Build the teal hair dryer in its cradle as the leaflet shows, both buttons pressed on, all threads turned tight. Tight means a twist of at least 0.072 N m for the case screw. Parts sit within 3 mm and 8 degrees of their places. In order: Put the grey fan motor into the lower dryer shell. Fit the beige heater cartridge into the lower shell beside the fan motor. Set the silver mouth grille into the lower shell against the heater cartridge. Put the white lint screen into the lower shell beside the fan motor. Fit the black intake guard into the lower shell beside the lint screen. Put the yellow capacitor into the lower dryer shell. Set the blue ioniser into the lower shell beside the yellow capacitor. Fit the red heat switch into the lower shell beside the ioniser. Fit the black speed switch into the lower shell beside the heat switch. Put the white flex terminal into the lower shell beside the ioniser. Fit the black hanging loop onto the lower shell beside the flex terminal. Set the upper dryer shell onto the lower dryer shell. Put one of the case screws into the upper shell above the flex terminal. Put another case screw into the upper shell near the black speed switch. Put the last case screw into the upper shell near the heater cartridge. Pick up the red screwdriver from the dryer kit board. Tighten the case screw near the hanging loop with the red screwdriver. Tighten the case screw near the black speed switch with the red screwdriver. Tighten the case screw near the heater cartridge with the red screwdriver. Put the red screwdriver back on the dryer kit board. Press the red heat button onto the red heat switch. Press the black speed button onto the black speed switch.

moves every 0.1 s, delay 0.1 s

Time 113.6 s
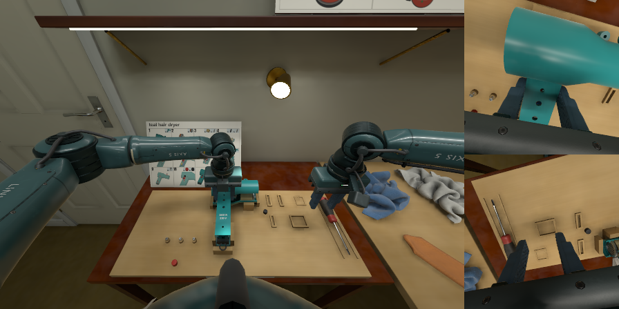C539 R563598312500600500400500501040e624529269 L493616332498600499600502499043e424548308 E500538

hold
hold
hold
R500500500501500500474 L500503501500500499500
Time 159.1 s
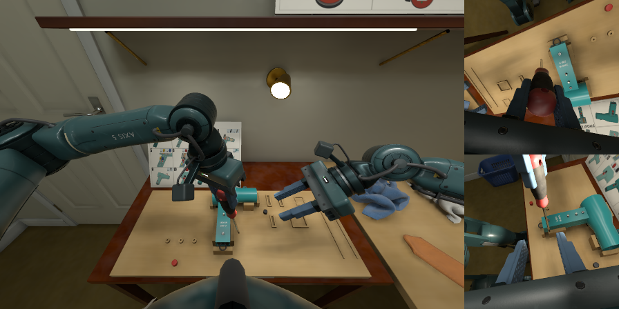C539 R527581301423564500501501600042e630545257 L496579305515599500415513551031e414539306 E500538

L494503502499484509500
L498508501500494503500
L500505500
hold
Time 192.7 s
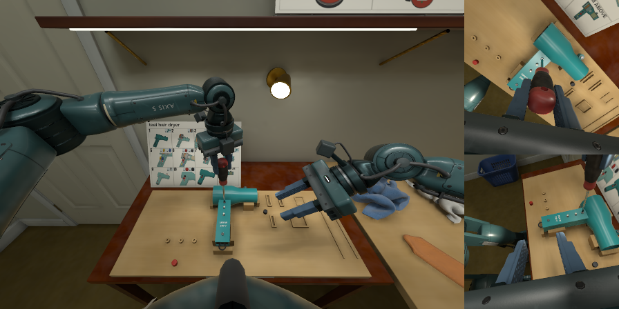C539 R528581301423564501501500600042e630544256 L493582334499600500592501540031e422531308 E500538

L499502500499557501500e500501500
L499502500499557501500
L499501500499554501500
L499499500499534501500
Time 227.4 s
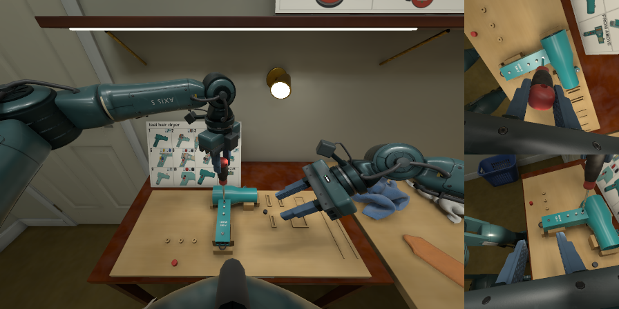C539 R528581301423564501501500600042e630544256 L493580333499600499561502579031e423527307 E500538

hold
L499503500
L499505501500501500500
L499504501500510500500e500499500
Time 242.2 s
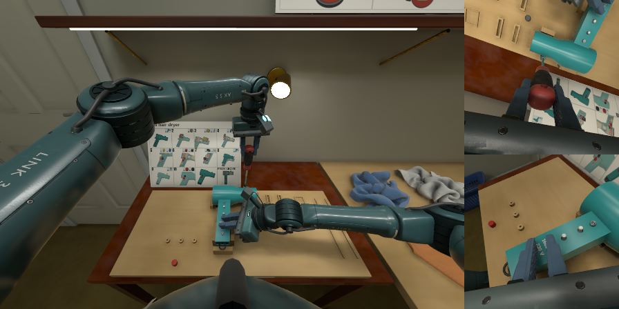C539 R491621313421558522527500596014e606573283 L515584354498600500401498511031e456527308 E500538

L500501498499558499500
L500501498499558500500
L500501498499558500500
L499501498499558500500
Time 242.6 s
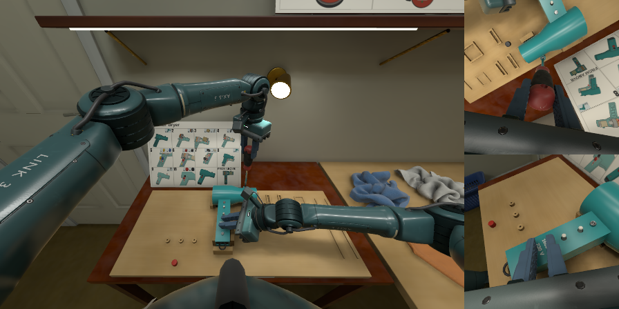C539 R491621313421558522527500596014e606573283 L514584354498600500445499584031e455528309 E500538

L498501498499557499500
L498501499499557499500
L498501500499558500500e499500500
L498501500499558500500
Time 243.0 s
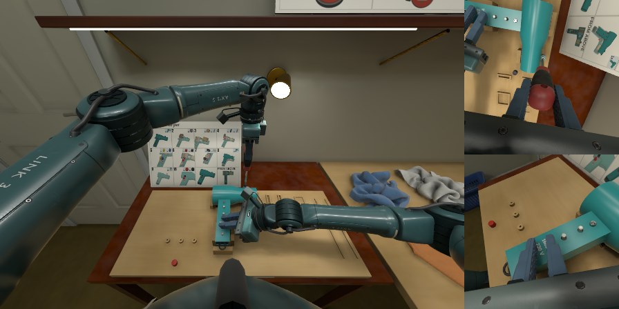C539 R491621313421558522527500596014e606573283 L514584353499600500518500598031e453529309 E500538

L498501500499558500500
L498501500499558500500
L498501501499558500500
L499501501499558500500
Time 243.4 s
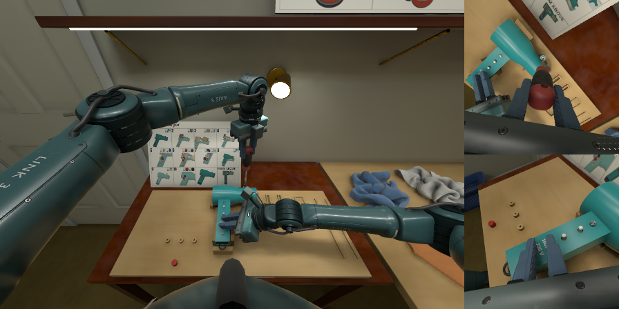C539 R491621313421558522527500596014e606573283 L513584353499600500587501549031e453530309 E500538

L499501502499558501500
L499501502499554501500
L499498501500533500500
L499496500500508500500
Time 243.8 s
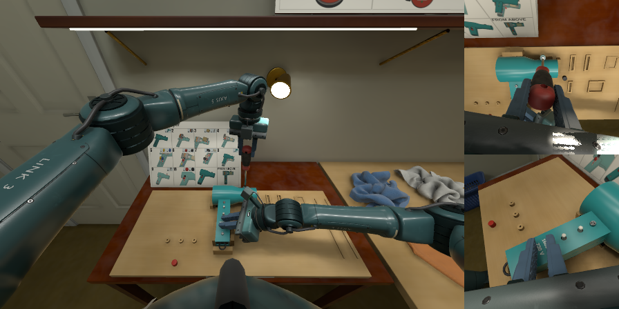C539 R491621313421558522527500596014e606573283 L513584354498600499594501466031e453531310 E500538

L500496499499478501500
L501498498500454501500
L501499498501444500500
L501499499500442500500
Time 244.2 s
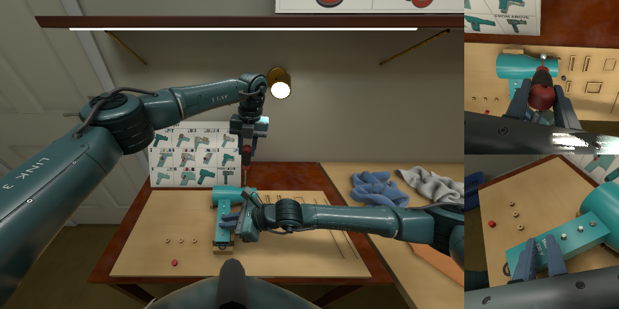C539 R491621313421558522527500596014e606573283 L513583354498600499600502501031e453530309 E500538

L501500499500442500500
L502500499500442500500
L502500499500442500500
L502500500500442500500e502494499
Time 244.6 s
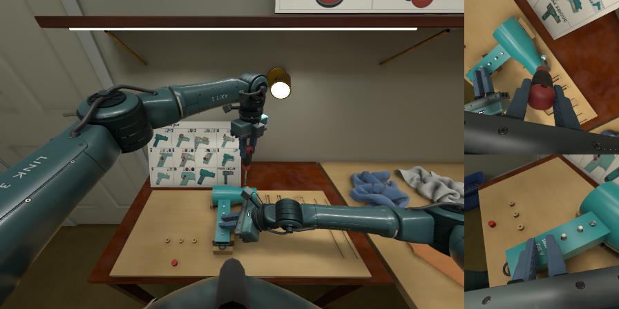C539 R491621313421558522527500596014e606573283 L513583353498600499563502578031e453529309 E500538

L502500500501442500500
L502499501501442500500
L501500501500443500500
L501500502500442500500
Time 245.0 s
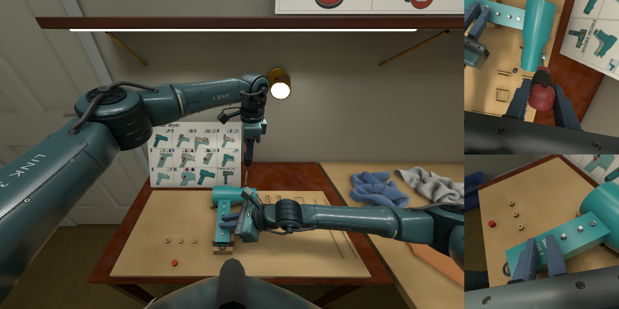C539 R491621313421558522527500596014e606574283 L514583353499600499480500598031e454528309 E500538

L501500502500442500500
L501500502500442500500
L501500502500442500500
L500499502500442500500
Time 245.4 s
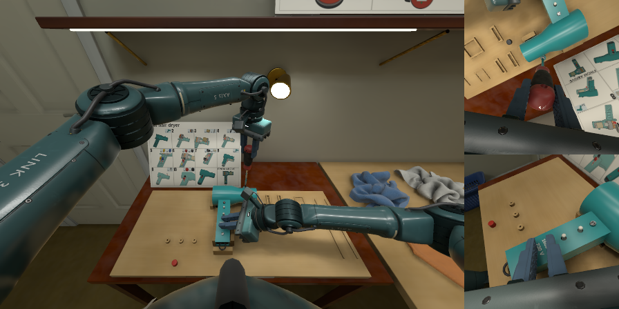C539 R491621313421558522527500596014e606574283 L515583354499600499412499547031e455527309 E500538

L499499502500443501500
L499500502500442501500
L499500501500442500500
L498500501500442500500
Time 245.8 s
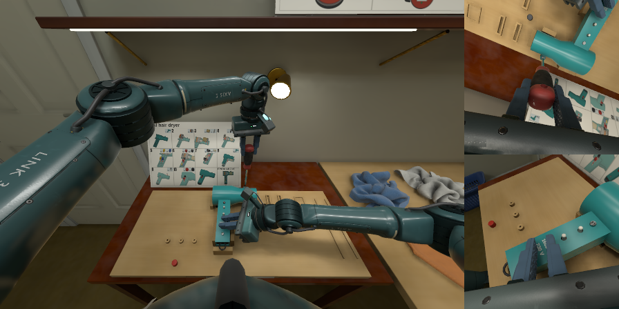C539 R491621313421558522527500596014e606574283 L514583355498600500404498473031e456526308 E500538

L498500501500442500500
L499500500500446500500
L499500500500467500500
L499499500500488500500
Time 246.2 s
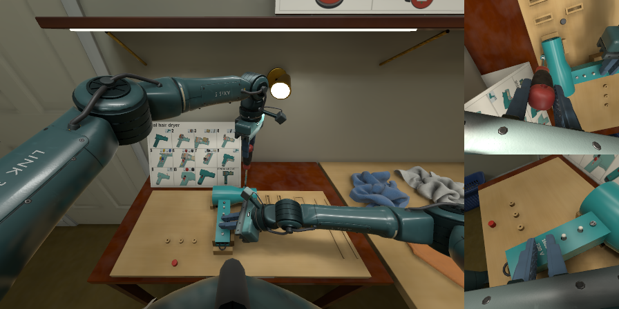C539 R491621313421558522527500596014e606574283 L514583355499600500458499409031e456524308 E500538

hold
L500500500
hold
L500503500
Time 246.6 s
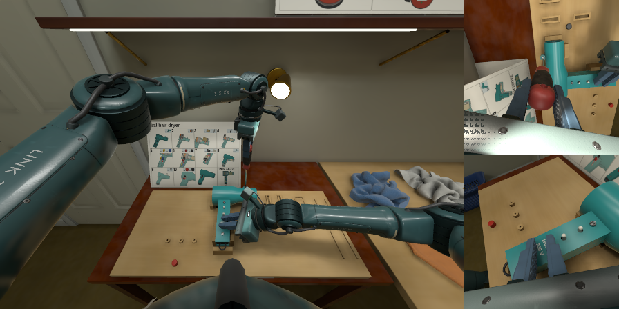C539 R491621313421558522527500596014e606574283 L514583355499600500467499405031e456524308 E500538

L500505500500504500500
L501504500500524500500
L502501500500546500500
L502502499500556500500
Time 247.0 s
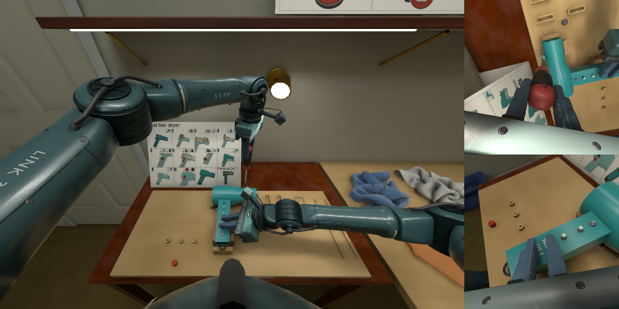C539 R491621313421558522527500596014e606574283 L514584355498600500436499423031e456525308 E500538

L502502499500558500500e500502500
L501502499499559500500
L501501499499558500500
L501501498499558499500
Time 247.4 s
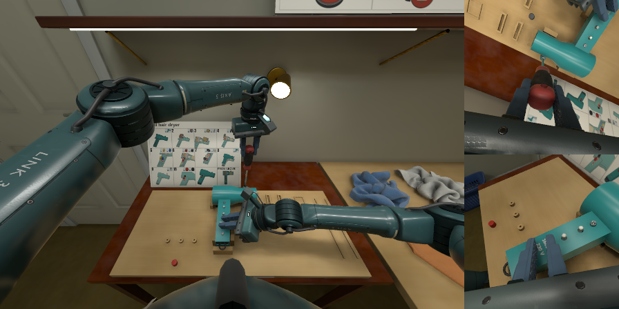C539 R491621313421558522527500596014e606573283 L515584354498600500400498500031e456526308 E500538

L500501498499558499500
L500501497500558499500
L500501498499558500500
L500501498499558500500
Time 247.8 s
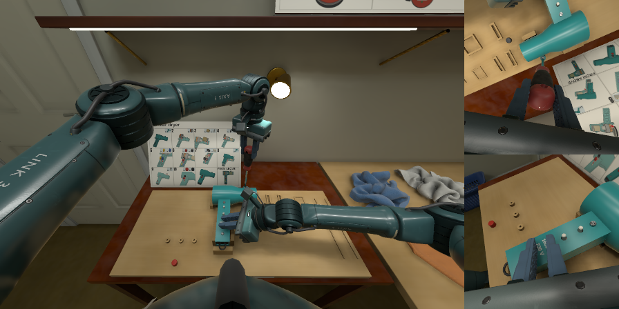C539 R491621313421558522527500596014e606573283 L515584354498600500437499577031e455528309 E500538

L499501498499558500500
L498501498499558499500
L498501499499558499500
L498501499499558500500
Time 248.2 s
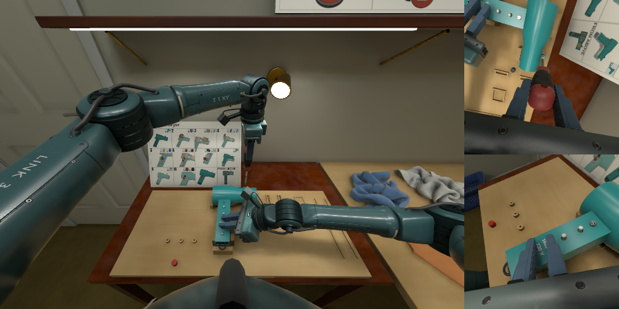C539 R491621313421558522527500596014e606573283 L514584353499600500519500598031e453529309 E500538

L498501500499558500500
L498501500499558500500
L498501501499558500500
L499501501499558500500
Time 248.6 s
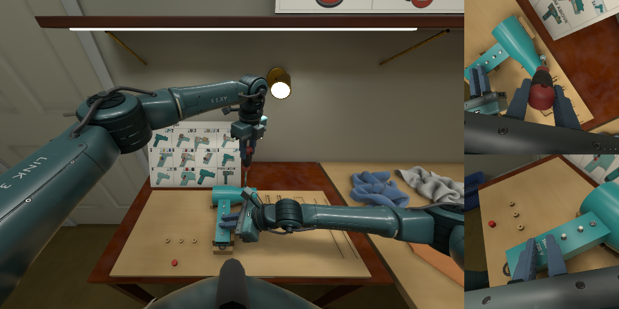C539 R491621313421558522527500596014e606573283 L513584353499600500582501557031e452530310 E500538

L499501501499558500500
L499501501499558501500
L499501502499554500500
L499499501499534500500
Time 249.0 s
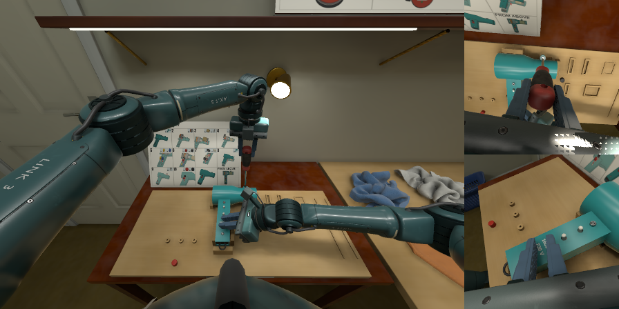C539 R491621313421558522527500596014e606573283 L513584354499600500594501465031e453532310 E500538

L500496500500508501500e503494499
L500496499500477501500
L500497498500453500500
L501499498500444500500
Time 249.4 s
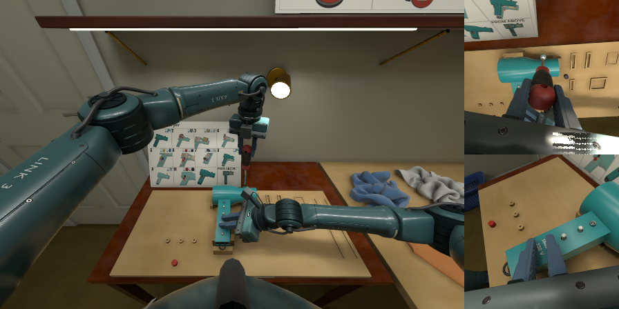C539 R491621313421558522527500596014e606573283 L513583354498600499598502479031e453530310 E500538

L501500499500443500500
L502500499500443500500
L501500499500443500500
L502500499500442500500
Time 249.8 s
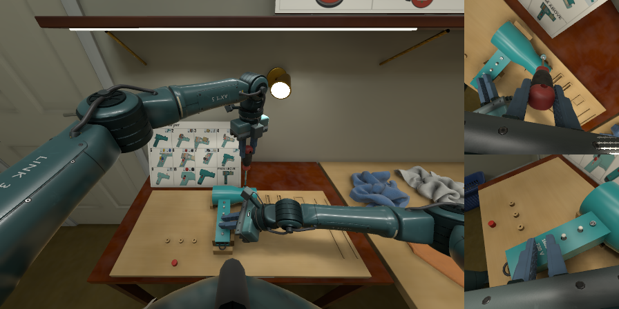C539 R491621313421558522527500596014e606573283 L513583353498600499572502569031e453529309 E500538

L502500500500442500500
L502499501500442500500
L502499501500442500500
L502500501500442500500
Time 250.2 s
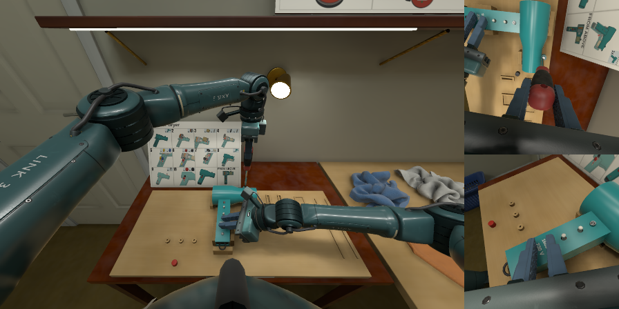C539 R491621313421558522527500596014e606573283 L514583353499600499503501600031e454529309 E500538

L501500501501442501500
L501500502500442501500
L501500502500442500500
L500500502500442500500
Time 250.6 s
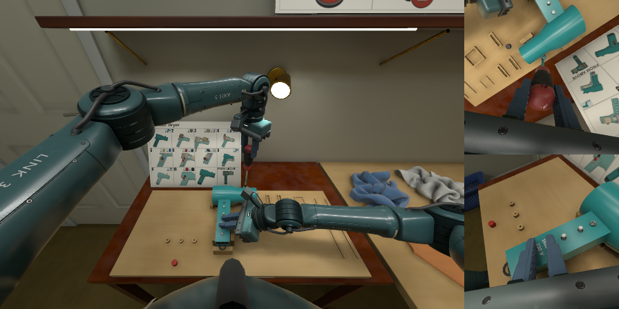C539 R491621313421558522527500596014e606573283 L515583354499600499425500566031e455528309 E500538

L500500502500443500500e502493498
L500500502500442500500
L499499501500442501500
L498500501500442501500
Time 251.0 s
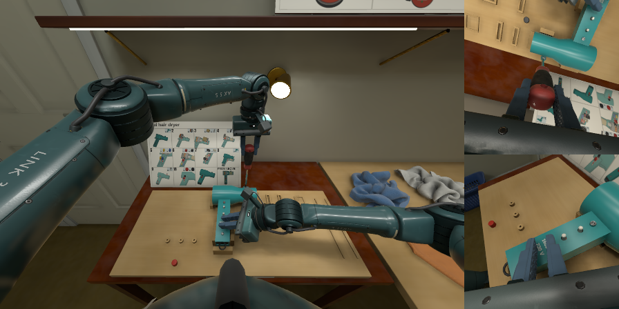C539 R491621313421558522527500596014e606573283 L515583355499600499401499484031e456525308 E500538

L498500502500442500500
L498499501500443500500
L498499500500447500500
L499500500500466501500
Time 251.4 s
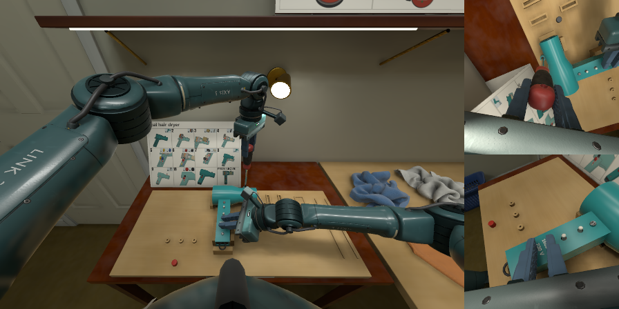C539 R491621313421558522527500596014e606573283 L514583355499600500448499415031e456524308 E500538

hold
L500500500500498500500
hold
hold
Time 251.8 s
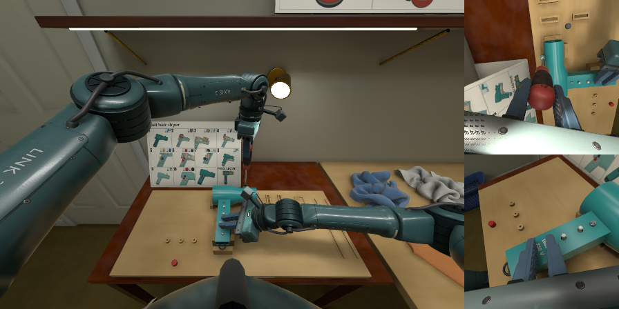C539 R491621313421558522527500596014e606573283 L514583355498600500467499406031e456523307 E500538

L501502501
L501504501500504500500
L501504501500524500500
L502501500500546499500
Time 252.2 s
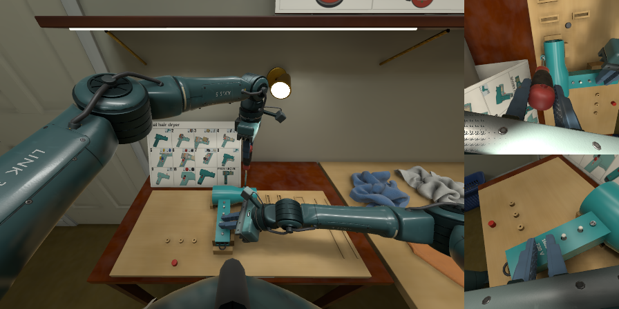C539 R491621313421558522527500596014e606573283 L514584355498600499452499412031e457524308 E500538

L502501500500556499500
L502501499500558499500
L502501499500558499500
L501501499500558499500
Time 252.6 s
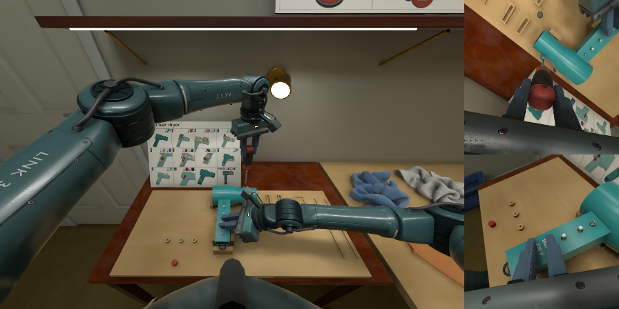C539 R491621313421558522527500596014e606573283 L514584355498600499405498469031e456526308 E500538

L501501499500557499500
L501501498500557499500
L500501498500558499500
L500501499500558499500
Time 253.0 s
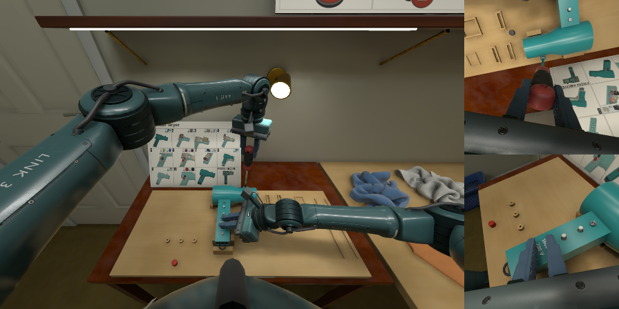C539 R491621313421558522527500596014e606573283 L515584354498600500415499553031e456527309 E500538

L500501499499558499500
L499501499499558500500
L499501498500558499500
L498501499500557499500
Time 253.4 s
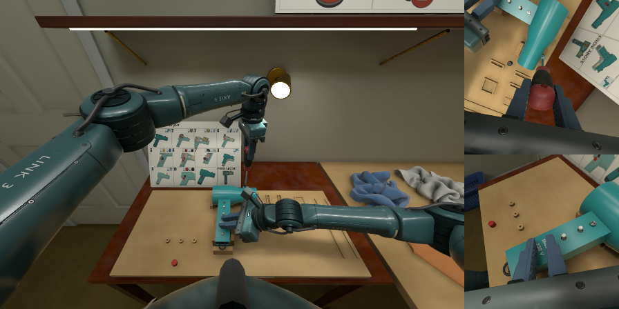C539 R491621313421558522527500596014e606573283 L514584353498600499497500600031e454529309 E500538

L498501500499558500500
L498501500499558500500
L498501500499558500500e499500500
L498501501499558500500
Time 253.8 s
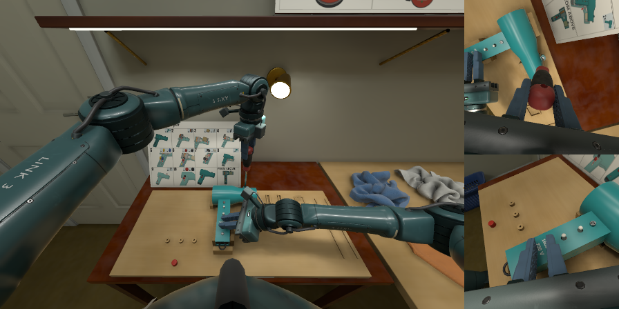C539 R491621313421558522527500596014e606573283 L513584353498600499568502574031e453530309 E500538

L499501501499557500500
L499501501500558500500
L499501502500558500500
L499500502499554500500
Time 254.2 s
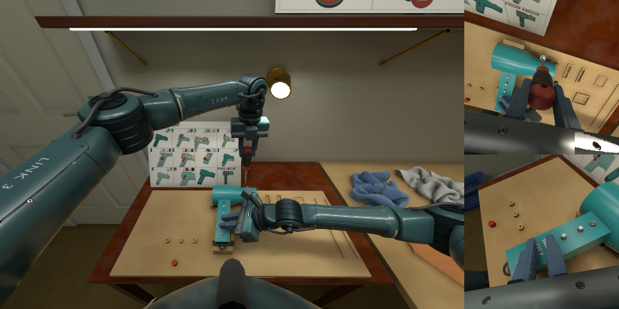C539 R491621313421558522527500596014e606573283 L513584354498600499599501484031e453531310 E500538

L500498501500533500500
L500496500500508500500
L500495499500478500500
L501497499500454500500
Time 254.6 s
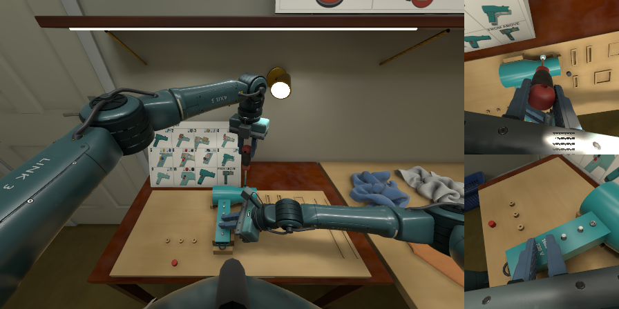C539 R491621313421558522527500596014e606573283 L513583354498600499595501470031e453531310 E500538

L501499499500444500500
L501500498500442500500
L501500499500442500500
L501500499500442500500
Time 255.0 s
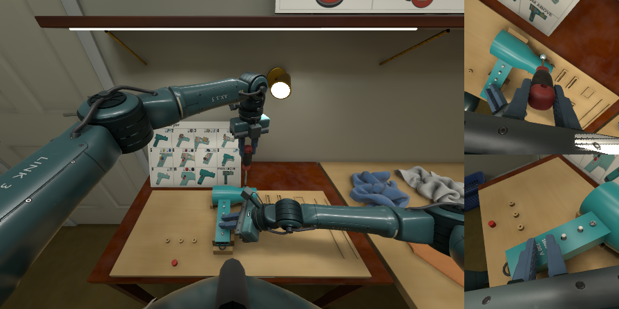C539 R491621313421558522527500596014e606573283 L513583353499600499585502553031e453530309 E500538

L502500499500442500500
L502500500500442500500
L502500501500443500500e504494499
L502500501500442500500
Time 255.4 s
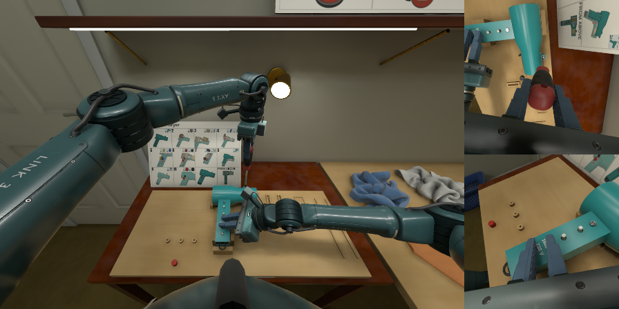C539 R491621313421558522527500596014e606573283 L514583353499600499513501599031e454528309 E500538

L502499501500442500500
L501500501500442500500
L501500502500443501500
L501500502500443501500
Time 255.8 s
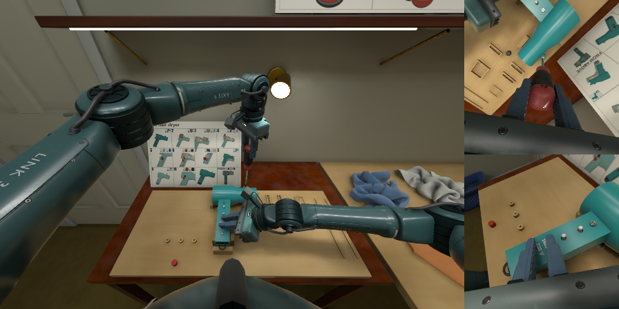C539 R491621313421558522527500596014e606573283 L515583354499600499440500580031e455527309 E500538

L501500502500442500500
L500500502500442500500
L499499502500442500500
L499499502500442500500
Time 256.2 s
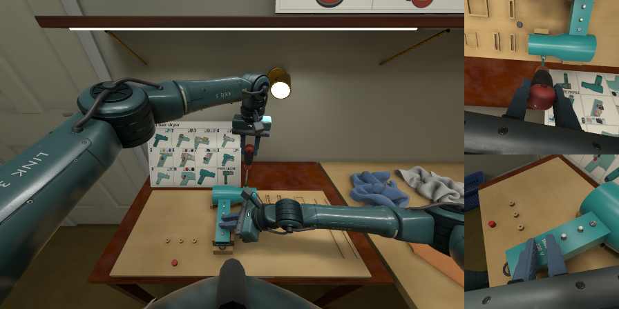C539 R491621313421558522527500596014e606573283 L515583355499600499400499506031e456526308 E500538

L498500502500442501500
L498500501500442501500
L499500500500442500500
L498500500500446500500
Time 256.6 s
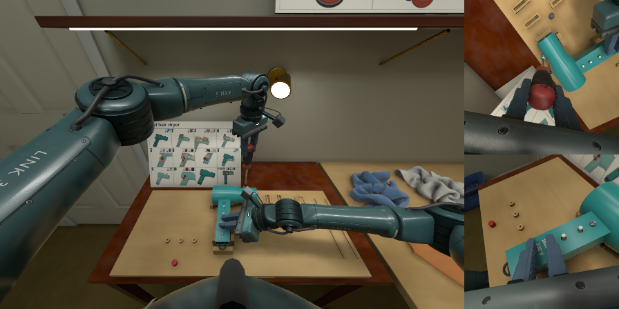C539 R491621313421558522527500596014e606573283 L514583355499600500432499427031e457525308 E500538

L498500500500467500500
L499500501500488500500
hold
L500500500
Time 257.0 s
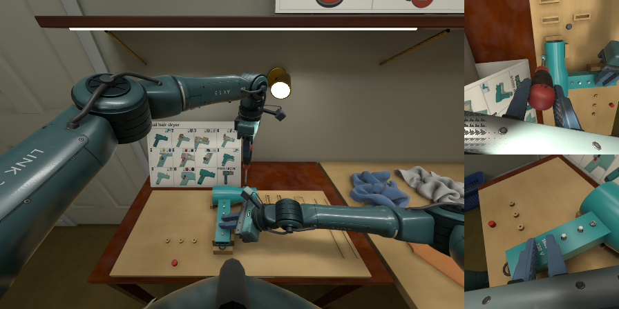C539 R491621313421558522527500596014e606573283 L514583355499600500467499406031e456524308 E500538

hold
L500503499
L500505499500504500500
L500504499500523500500
L502501500500544500500
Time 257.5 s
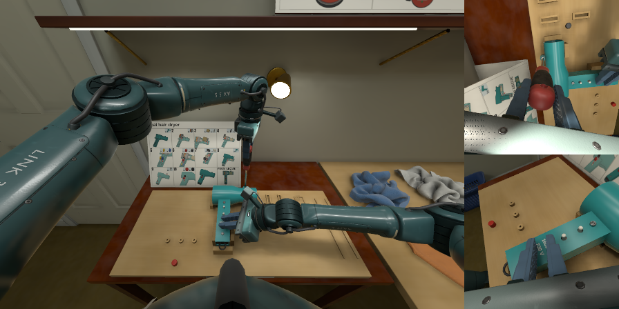C539 R491621313421558522527500596014e606573283 L514584355499600500460499408031e456524308 E500538

L502501499500554500500
L502501499500556500500
L501501499499556499500
L501501499499556499500
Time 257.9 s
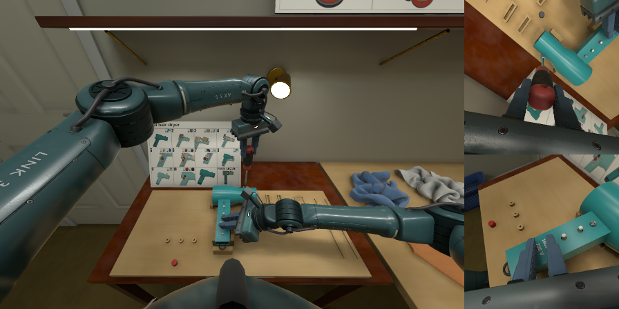C539 R491621313421558522527500596014e606573283 L514584355499600500403499475031e456526308 E500538

L501501498500556500500
L501501498500556500500e499500500
L500501498499555499500
L500501498499555499500
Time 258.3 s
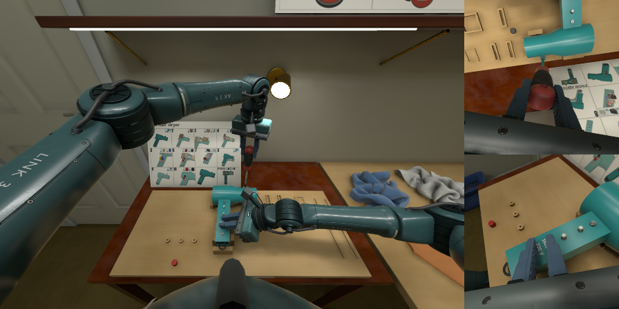C539 R491621313421558522527500596014e606573283 L515584354499600500412499547031e455527309 E500538

L500501498499556500500
L499501498499556500500
L499501498499556499500
L498501498499556499500
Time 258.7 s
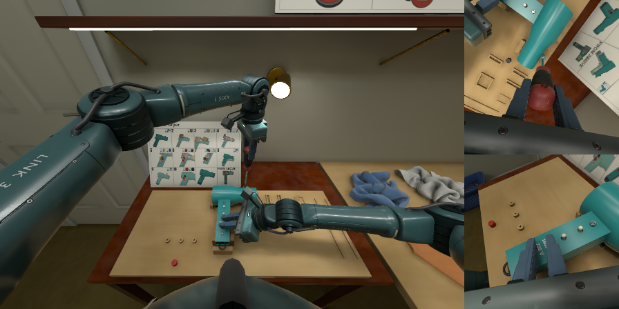C539 R491621313421558522527500596014e606573283 L514584353499600500487500599031e454528309 E500538

L498501499499556500500
L498501499499552500500
L499501499499533500500
hold
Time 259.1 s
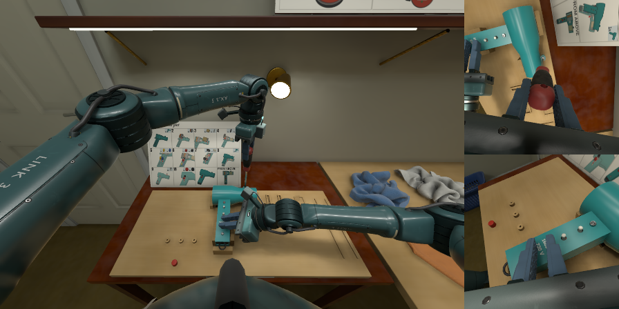C539 R491621313421558522527500596014e606573283 L513584353499600500553501585031e453530309 E500538

hold
hold
R500501500500500500530 L500501500499497500500
R500500500 L500499500499493500500
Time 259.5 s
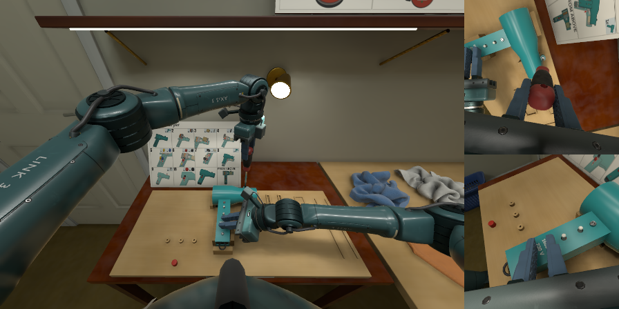C539 R491621313421558522527500596014e606573283 L514584353499600500554501584031e453530309 E500538

R500494500 L500491499499494500500
R501485500 L499479498
R506472497500498499500e508476505 L498465496499496497500
R514464494500495498500 L497459492499493493500
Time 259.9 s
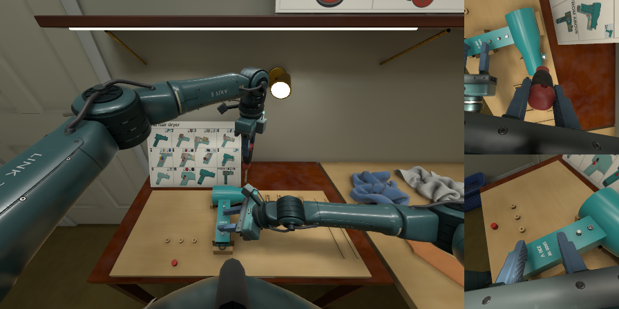C539 R492617313421558521526501596044e607572283 L513578352499600499548502588031e453528309 E500538

R523464491500493498500 L490476480499490489500
R529467488499493497500 L484497468499487487500
R534469487499492497500 L481510461497486486500e433506494
R537468485499492497500 L480515458495485485500
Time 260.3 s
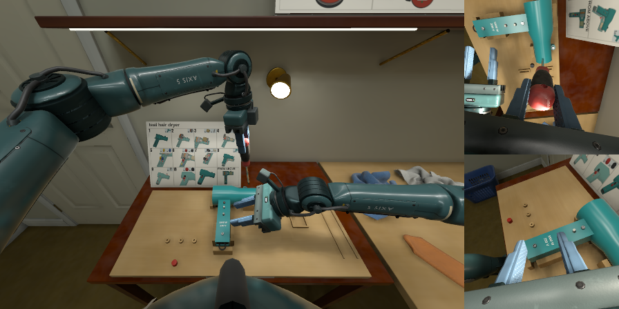C539 R505600308422562512515500599044e618552278 L507572340519598499529495595031e429524308 E500538

R536469484500492498500 L479518456494485484500
R531472483500491498500 L479519456494485484500
R515486486499492498500 L481520456493485484500
R495504493499494499500 L485521457492486485500
